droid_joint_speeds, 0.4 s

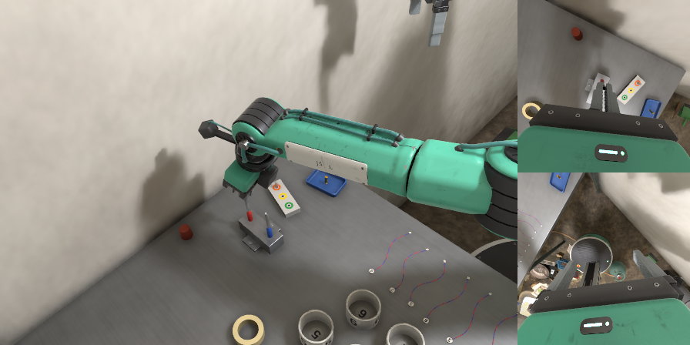R joints -27 132 43 124 -54 77 -125, 436 -249 299, 0 0 -100, 0 -100 0, 110. L joints 94 -1 -104 38 104 -67 -1, 824 -26 123, 23 -19 -96, -62 -78 1, 5. Torso joints 639. Camera 764 568 818, 3 -68 -73, -99 7 -11

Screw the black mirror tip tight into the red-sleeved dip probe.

[0.00, 0.01, 0.00, 0.00, 0.00, 0.00, 0.00, 0.00, -0.14, -0.16, 0.33, -0.54, 0.12, -0.31, -1.64, 1.00, 0.000]
